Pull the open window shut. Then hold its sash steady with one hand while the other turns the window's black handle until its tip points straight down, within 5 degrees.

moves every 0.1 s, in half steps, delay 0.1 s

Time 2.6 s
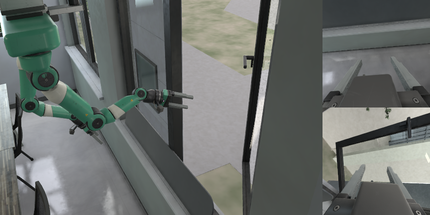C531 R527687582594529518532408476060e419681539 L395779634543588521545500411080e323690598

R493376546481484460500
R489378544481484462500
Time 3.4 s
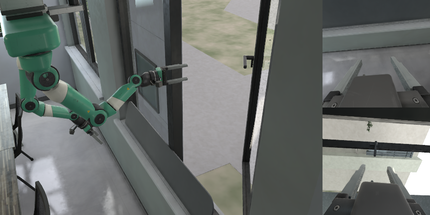C531 R525654594596499528500400496060e420679543 L395779634543588521545500411080e323690598

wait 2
B504499500
B514496500
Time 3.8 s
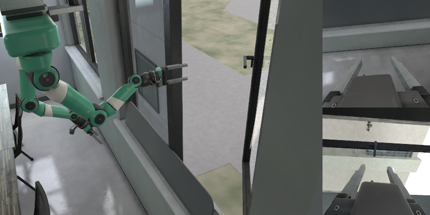C531 R525654594596498528499400496060e420679543 L395779634543588521545500411080e323690598

B529493500
B542490499
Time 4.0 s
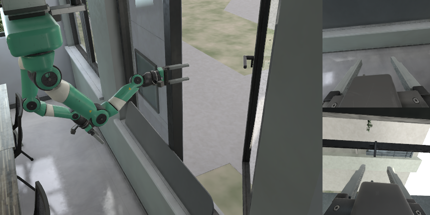C531 R528655594596499528500400496060e422679544 L398779634543588521545500411080e325690599

B552487499
R502500500498500500500 B558486499
